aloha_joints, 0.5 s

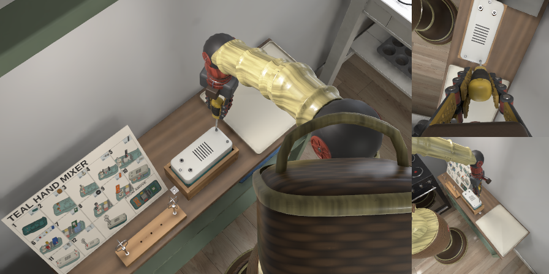R joints -13 0 28 98 0 53 -120, 528 112 301, 2 0 -100, 74 67 2, 30. Torso joints 315. Base. Camera -38 339 1439, 39 -13 -91, -33 -94 -1
[-0.220, -0.003, 0.490, 1.710, 0.000, 0.923, -2.086, 0.23, 0.315, 0.000, 0.000, 0.000]

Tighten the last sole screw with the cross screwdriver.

[-0.220, 0.011, 0.496, 1.704, -0.001, 0.912, -1.325, 0.16, 0.315, 0.000, 0.000, 0.000]
